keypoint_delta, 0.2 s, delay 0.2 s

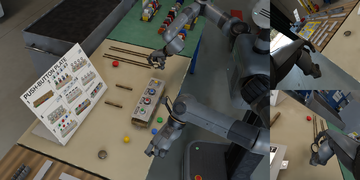R 121 925 1123, -1 100 2, -70 -2 71, 20, tips 17 21 108, 26 70 108, 6 45 64, -13 42 57. L 91 840 514, 0 100 -1, 69 1 72, 29, tips 17 -15 108, 27 -77 109, 6 -44 75, -13 -40 67. Base. Camera 991, 0 71 71, 100 0 0

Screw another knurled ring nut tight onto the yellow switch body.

R490481420495500522503501474t501505499i499494498m500500500r500499500 L500500500497500497503500504t500500500i500500500m500500500r500500500 B500500500
